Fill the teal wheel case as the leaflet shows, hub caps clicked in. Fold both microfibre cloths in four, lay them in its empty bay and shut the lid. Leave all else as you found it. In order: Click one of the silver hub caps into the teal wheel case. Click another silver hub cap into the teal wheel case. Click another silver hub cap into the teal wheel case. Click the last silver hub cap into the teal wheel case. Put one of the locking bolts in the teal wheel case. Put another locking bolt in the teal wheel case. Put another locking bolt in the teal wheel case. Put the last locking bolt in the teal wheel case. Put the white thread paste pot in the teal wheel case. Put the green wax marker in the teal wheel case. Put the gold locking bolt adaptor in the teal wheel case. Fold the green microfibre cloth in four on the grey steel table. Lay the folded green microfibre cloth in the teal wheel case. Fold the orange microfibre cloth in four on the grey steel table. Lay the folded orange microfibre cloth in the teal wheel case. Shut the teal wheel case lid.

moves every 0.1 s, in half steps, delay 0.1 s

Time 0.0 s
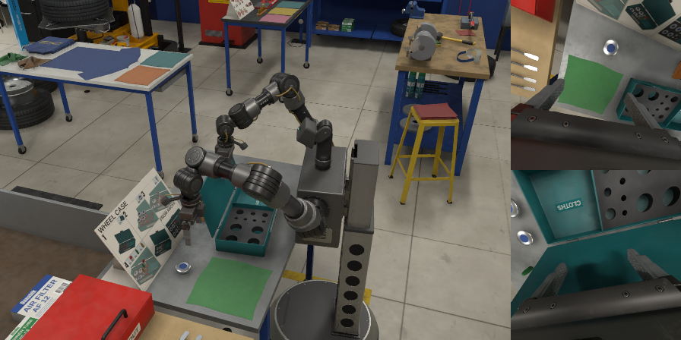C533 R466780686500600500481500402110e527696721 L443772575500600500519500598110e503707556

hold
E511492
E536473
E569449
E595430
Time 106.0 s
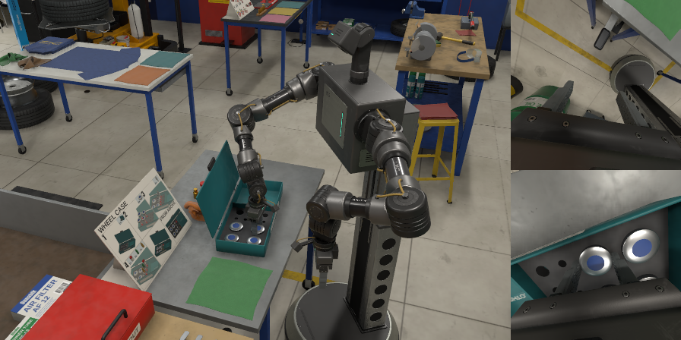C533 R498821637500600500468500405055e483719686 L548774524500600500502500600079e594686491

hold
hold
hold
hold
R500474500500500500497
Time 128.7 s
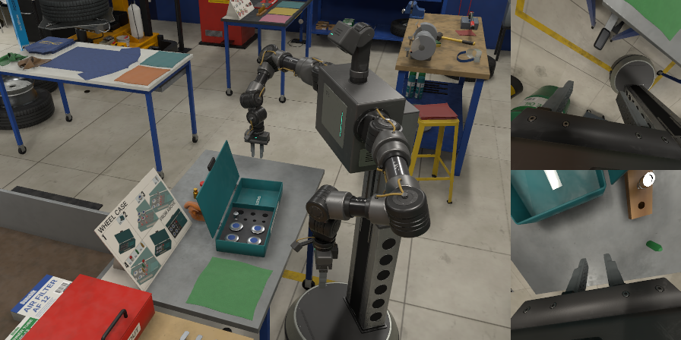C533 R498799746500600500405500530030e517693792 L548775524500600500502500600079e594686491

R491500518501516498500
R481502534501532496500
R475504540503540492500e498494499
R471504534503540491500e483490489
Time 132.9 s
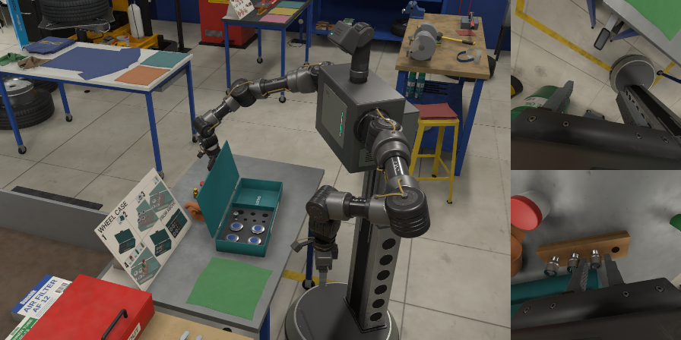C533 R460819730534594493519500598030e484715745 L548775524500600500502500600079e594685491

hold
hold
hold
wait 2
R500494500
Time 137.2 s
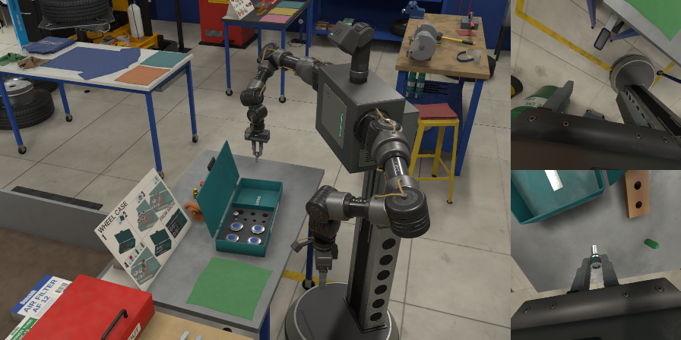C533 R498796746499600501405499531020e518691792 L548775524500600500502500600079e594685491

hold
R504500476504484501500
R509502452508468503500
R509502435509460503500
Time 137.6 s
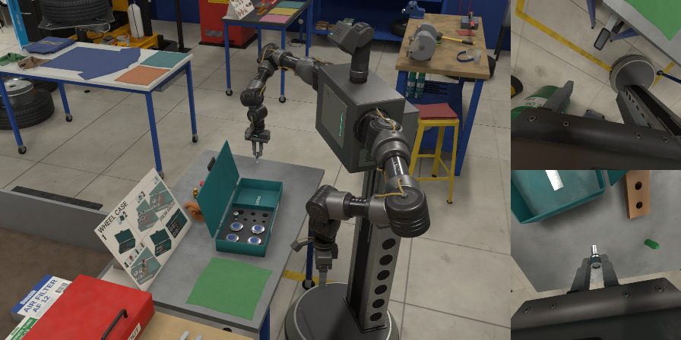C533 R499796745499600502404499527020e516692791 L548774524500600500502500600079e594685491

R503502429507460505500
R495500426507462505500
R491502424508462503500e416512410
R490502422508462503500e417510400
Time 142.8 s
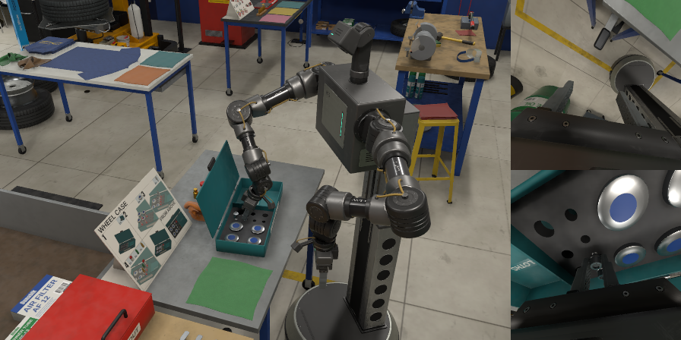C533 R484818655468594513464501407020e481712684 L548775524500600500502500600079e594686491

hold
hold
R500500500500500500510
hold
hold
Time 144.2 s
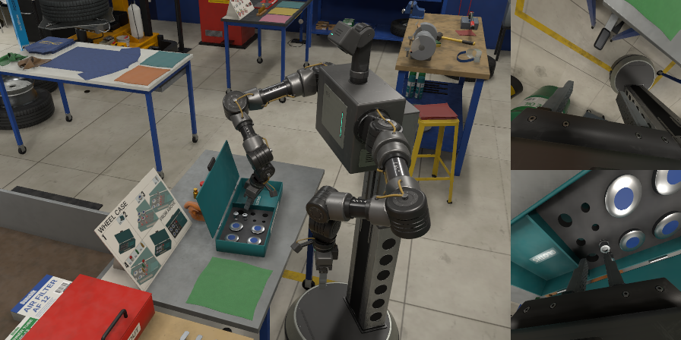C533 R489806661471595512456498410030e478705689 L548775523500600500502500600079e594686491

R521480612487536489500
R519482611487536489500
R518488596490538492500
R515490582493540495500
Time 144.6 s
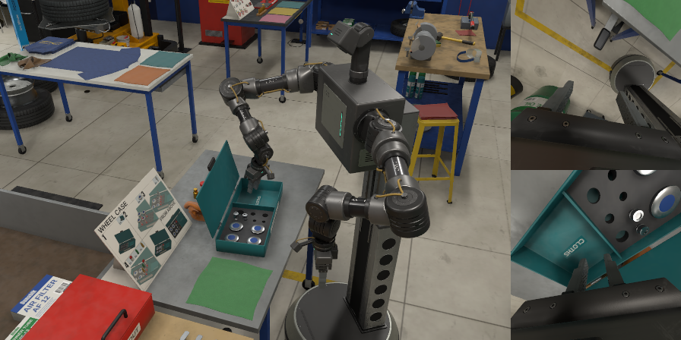C533 R493801683481598509435494425030e474701714 L548775524500600500502500600079e594686491

R512494572493540495500
R511496574493540495500e516488595
R512498579495538496500
R511498581495538496500e534498606
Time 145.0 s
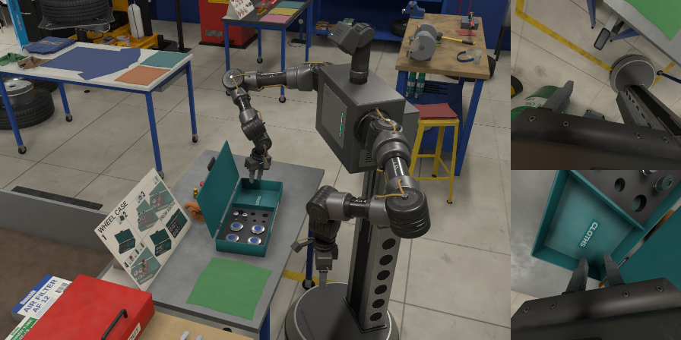C533 R496800699486599509416493447030e476699734 L548775523500600500502500600079e594686491

R512496579493540495500e550508620
R513498581493540495500
R511498581495538496500
R510498578495538496500
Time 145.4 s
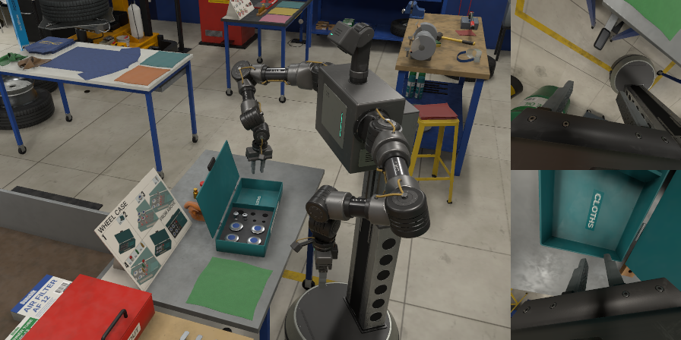C533 R498800716492599507404494473030e486699758 L548775524500600500502500600079e594686491

R510496578492540497500
R510498578492540497500
R508498577495540496500
R503498573495538496500
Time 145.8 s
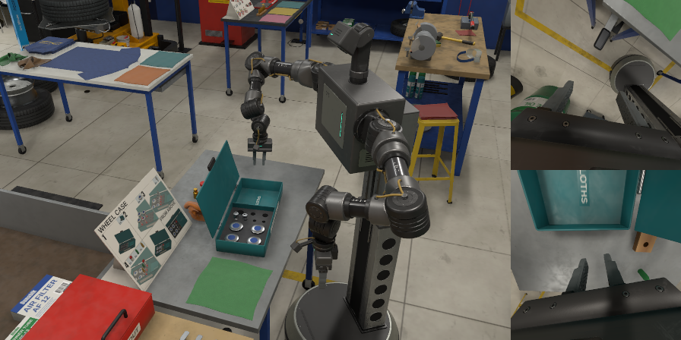C533 R500799732496600504400496501030e501696779 L548775524500600500502500600079e594686491

R494500568495538496500
R486500563495540496500
R478500554495540496500
R477502545498536495500
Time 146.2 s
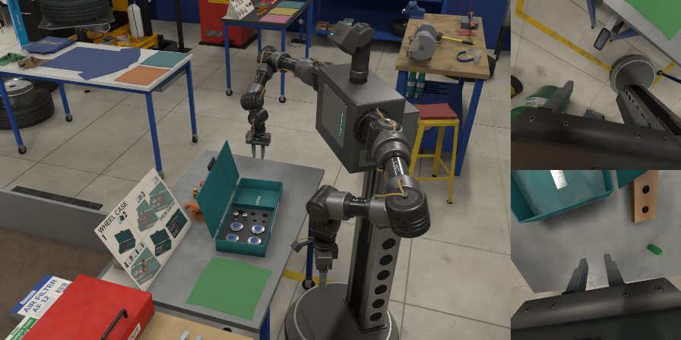C533 R498799746500600501404499529030e515694790 L548775524500600500502500600079e594686491

R484502526499524497500
R492500510
hold
hold
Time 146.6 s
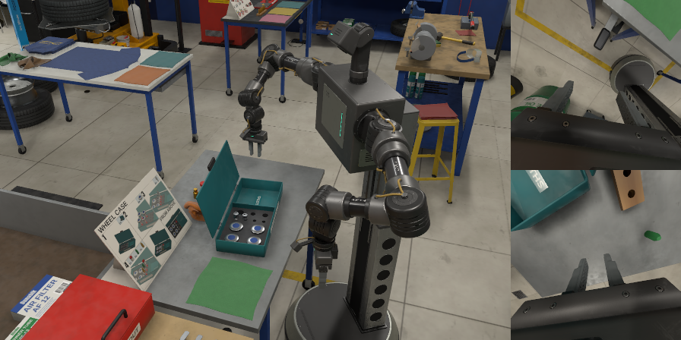C533 R496799750502600500409501542030e519693793 L548775524500600500502500600079e594686491

hold
R490500511502514494500e486496491
R477502523505530491500e479492488
R466502528506538489500
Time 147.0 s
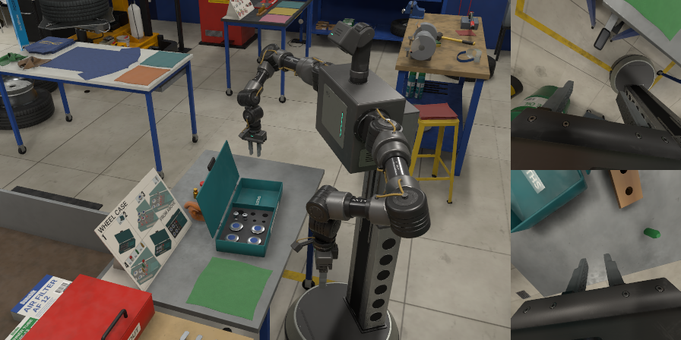C533 R494799752504600501412503548030e518693793 L548774524500600500502500600079e594686491

R463504525504538489500
R460504524504540489500
R456504520505540491500
R455504520505538491500
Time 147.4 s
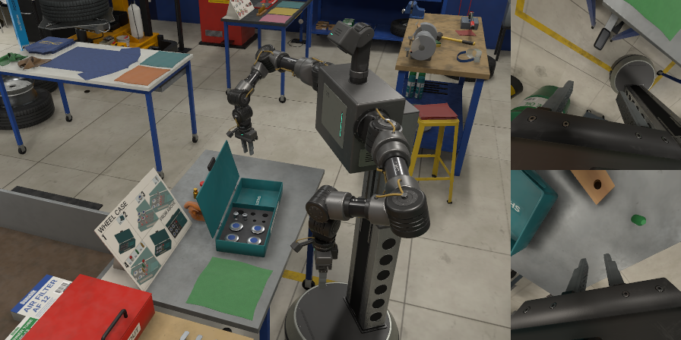C533 R486800757512599502430507571030e513692789 L548775524500600500502500600079e594686491

R451506518503538491500
R448506515503538491500
R448506515505538491500
R448506513505538491500
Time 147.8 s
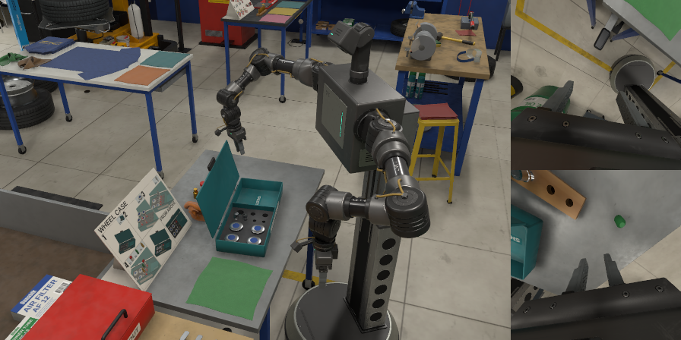C533 R476801761519598500453509588030e506694783 L548775524500600500502500600079e594686491

R454506511506538489500
R456504505505538491500
R458506499505538491500
R455510488506538489500
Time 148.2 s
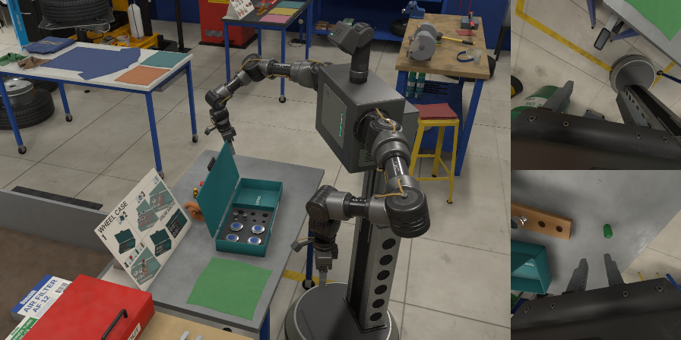C533 R466802763526597497479508597030e497697774 L548775524500600500502500600079e594686491

R453516472506536489500
R459522438508534490500
R470524406510532491500
R480522386509522493500
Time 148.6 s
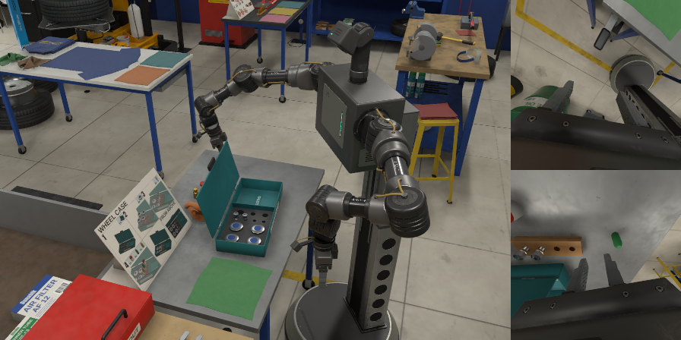C533 R458806754532594494506505600030e487704759 L548775524500600500502500600079e594686491

R488518387505514498500
R490514392503510499500
R494512406502508501500
R496510424502504501500
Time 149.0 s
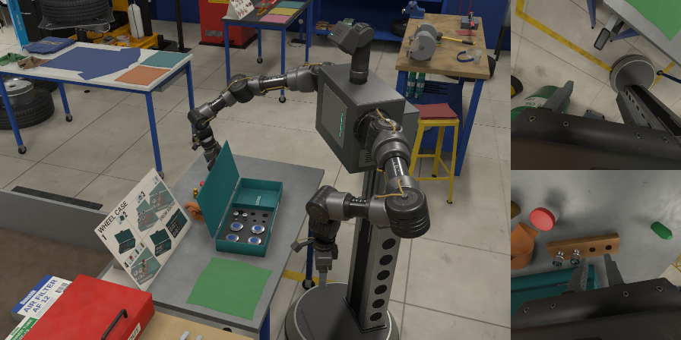C533 R455810731534594494517500599030e482710744 L548775524500600500502500600079e594686491

R496508447502504501500
R498504471500502500500
R500500489
hold
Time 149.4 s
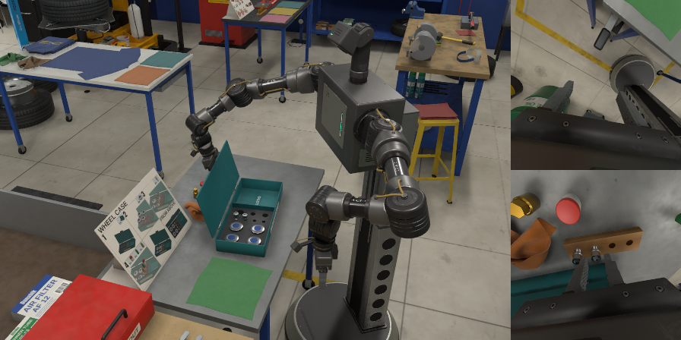C533 R454811721534594494519499598030e480711738 L548775524500600500502500600079e594686491

hold
hold
hold
R504508499
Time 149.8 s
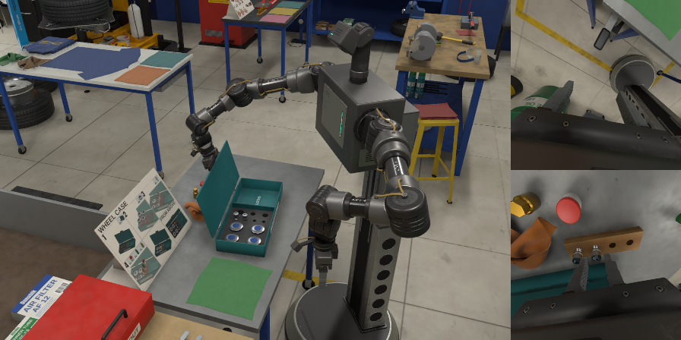C533 R454811721534594494519500598030e480711738 L548775524500600500502500600079e594686491

R509516499
R515528501
R515534501
R511530500
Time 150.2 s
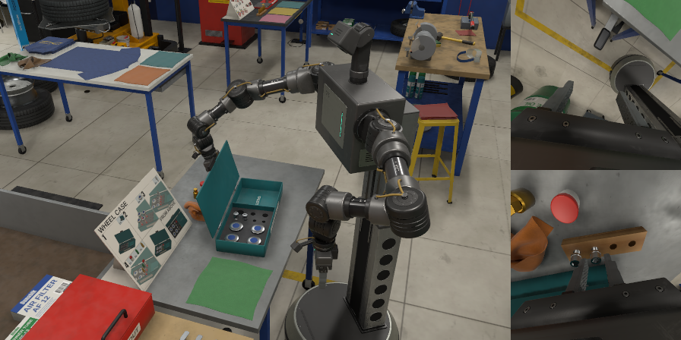C533 R456815721534594494519500598030e481713738 L548775524500600500502500600079e594686491

R507520498
hold
hold
R500500500
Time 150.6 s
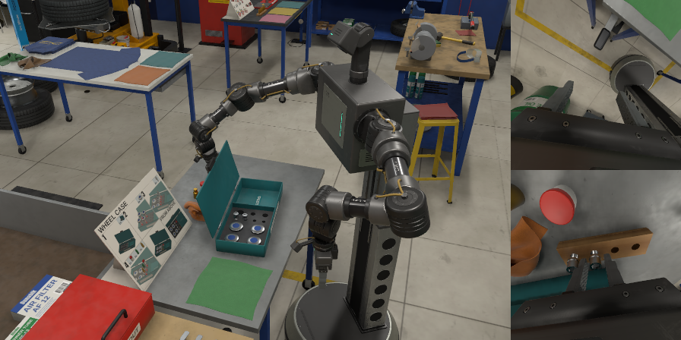C533 R457819721534594494519500598030e482716737 L548775524500600500502500600079e594686491

hold
hold
R500500500500500500470
hold
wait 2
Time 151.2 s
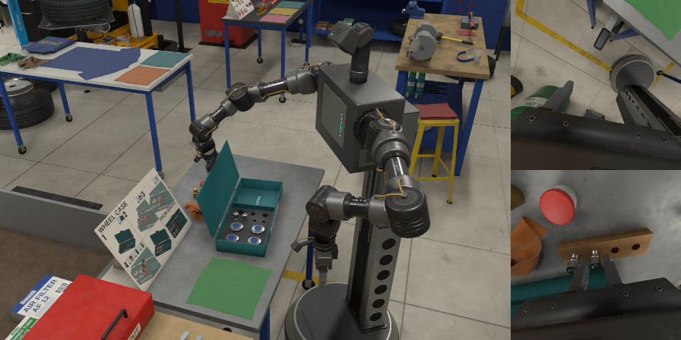C533 R457819721534594494519500598021e482716737 L548775524500600500502500600079e594686491

hold
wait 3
R500492500
R500486500
R500478500498502499500
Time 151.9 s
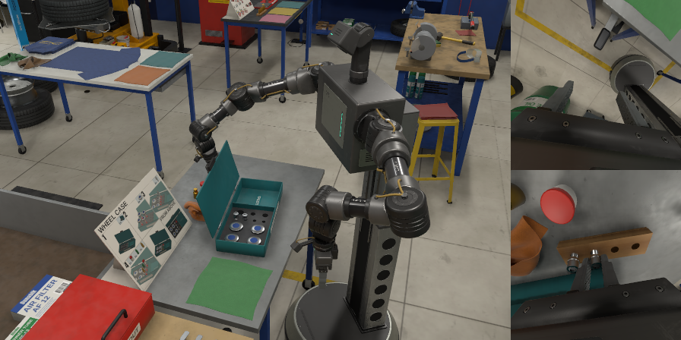C533 R457818721534594494519500598020e482716737 L548775524500600500502500600079e594686491

R502476501
R501478498
R500484500
R500492500
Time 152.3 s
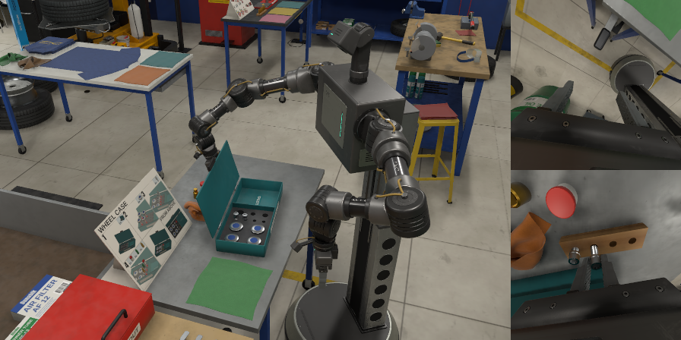C533 R457814720534594493519500598020e482713740 L548775524500600500502500600079e594686491

hold
hold
R491482512
R483464528502498501500
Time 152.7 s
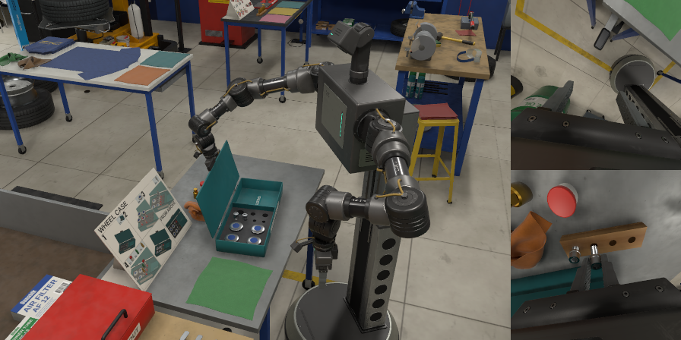C533 R457813721534594493519500598020e482713741 L548775524500600500502500600079e594686491

R482456562500496500500e496462522
R487458589498494499500e501456532
R496462609496488501500e508458548
R506466611494482504500e517462564
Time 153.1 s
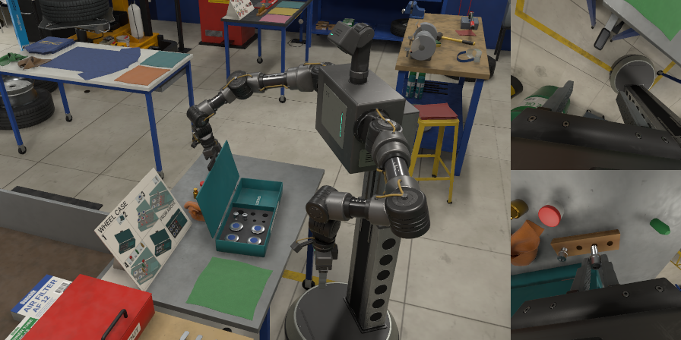C533 R454804734534594493516501599020e481706745 L548775524500600500502500600079e594686491

R517472611493476508500
R525474607494472511500
R536478588494468511500
R547482564493464512500
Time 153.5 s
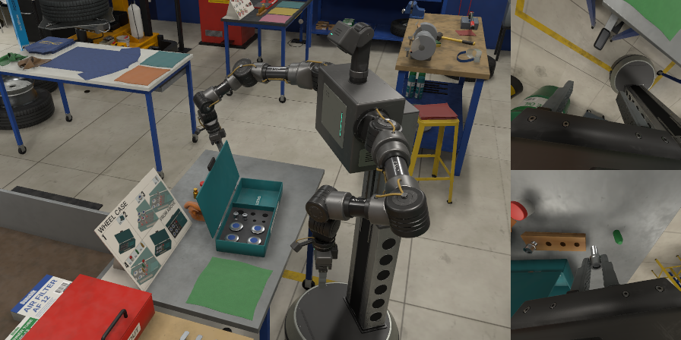C533 R458799757530595495498506600020e487698761 L548775524500600500502500600079e594686491

R549488535494462511500
R544492514495462509500
R545496499495462509500
R546496491497462509500
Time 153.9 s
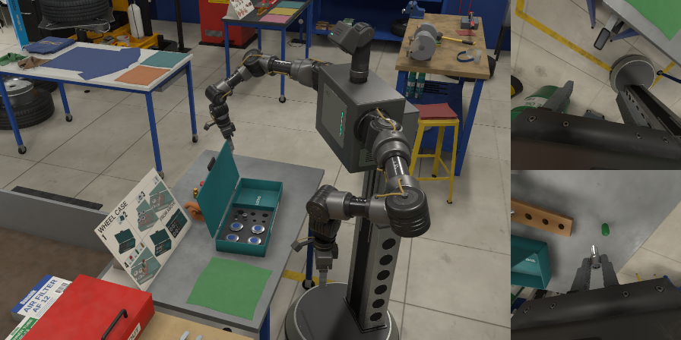C533 R468797764523597498470509595020e498692776 L548775524500600500502500600079e594686491

R552498487497464509500
R552498485495462509500
R555498484495462509500
R556498482497462509500
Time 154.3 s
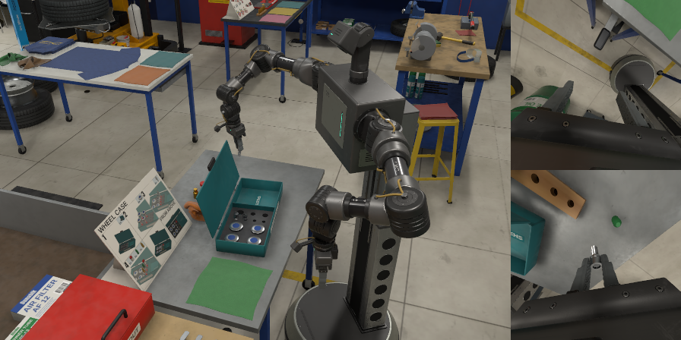C533 R478796761516599501445508583020e506690784 L548775524500600500502500600079e594686491

R554498479497462509500
R549498477495462509500
R546498474495462509500
R542500473497464509500
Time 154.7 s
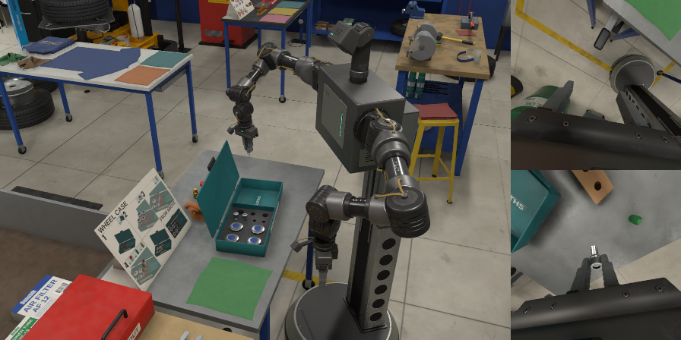C533 R489796756509600502424506564020e514690790 L548775524500600500502500600079e594686491

R539500469497464509500
R534500465497462509500
R531500460497460508500
R528500457500464506500
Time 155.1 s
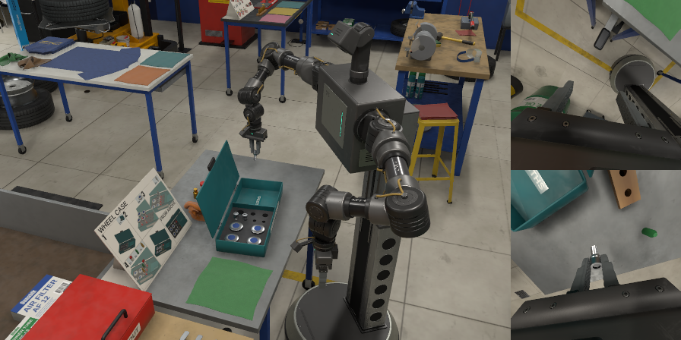C533 R496796751502600501410501544020e518691793 L548775524500600500502500600079e594686491

R519500471501478503500
hold
hold
R499500502500500500500
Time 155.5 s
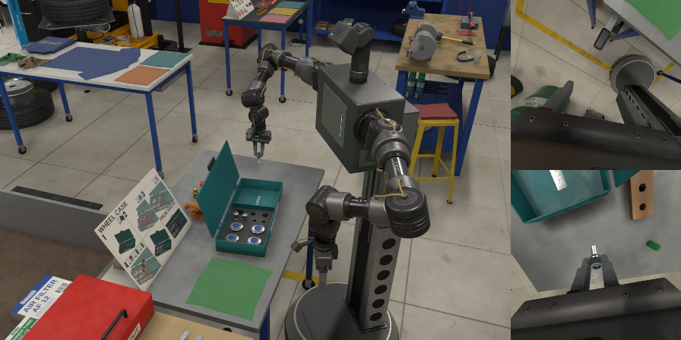C533 R500796745499600502404499529020e516692792 L548775524500600500502500600079e594686491

hold
R505498487501490503500
R513498464503476503500
R514500443507466505500
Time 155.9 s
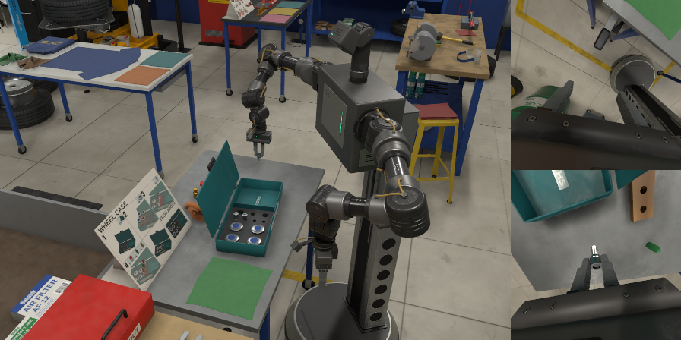C533 R500796743498600502403498524020e516692791 L548774524500600500502500600079e594686491

R513500430508462503500
R506502424508462503500
R501502422508460503500
R499502421508460503500
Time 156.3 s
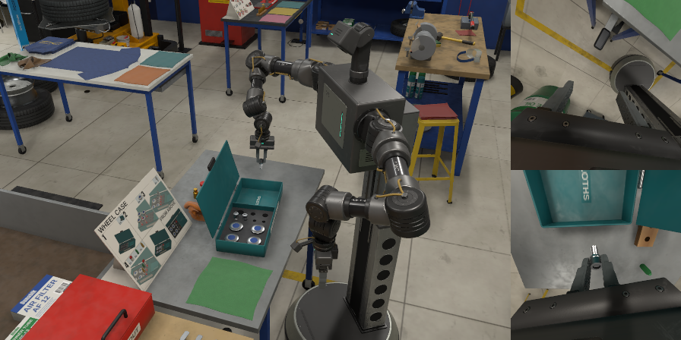C533 R502796729494600506400495497020e502695779 L548775524500600500502500600079e594686491

R497500420507462505500e418514385
R497502420507462505500e426510377
R497502420507462505500e440514374
R498502418508462503500e450516373
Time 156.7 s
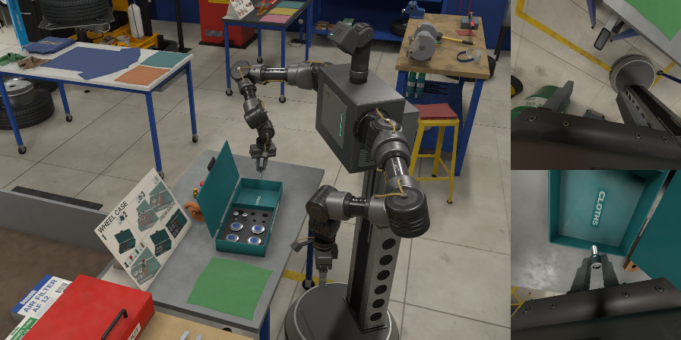C533 R502797713489599509405493469020e485698756 L548775524500600500502500600079e594686491

R498502418508462503500e458508370
R497502420507462505500e465494362
R497500420507462505500e476490366
R497502420508462503500e489496379
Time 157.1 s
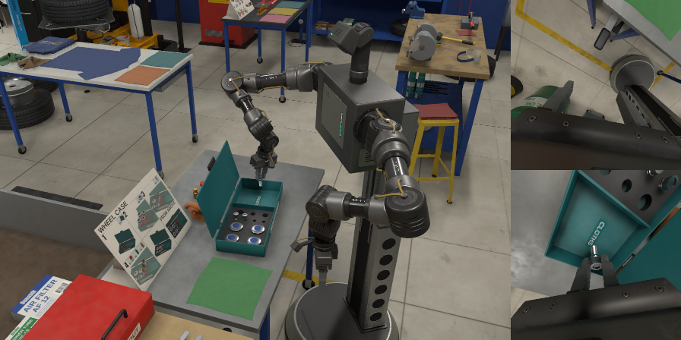C533 R501797696484598511418492444020e475700729 L548775524500600500502500600079e594686491

R496504422508460503500e496488382
R493506419507460505500e503484380
R488506410509462505500e514490380
R486510403511464506500
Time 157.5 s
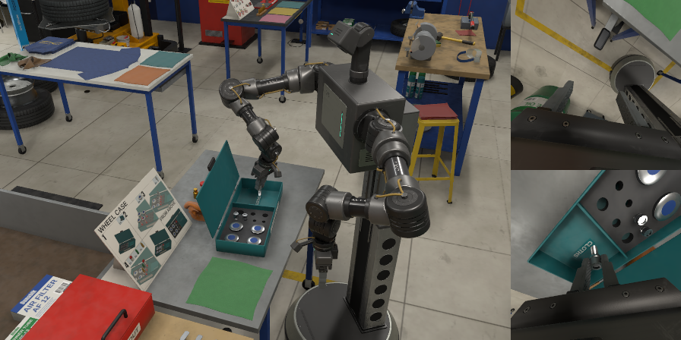C533 R500799679478597511437495422020e474698703 L548775524500600500502500600079e594685491

R481514395512464509500
R480522403510466508500
R483528417508472507500
R488536447504480506500
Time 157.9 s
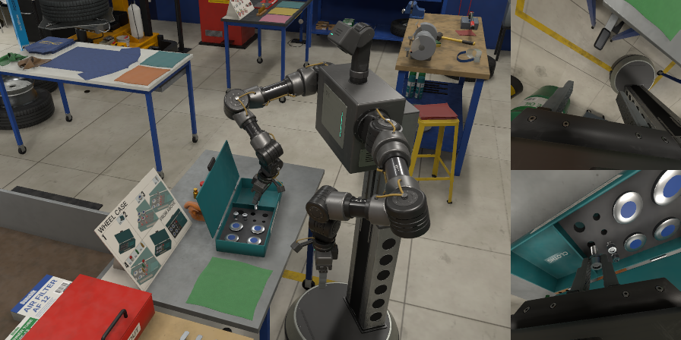C533 R496802658470595513459499409020e479699682 L548775523500600500502500600079e594685491

R494542476
R499536497
R501518503500500500500
hold
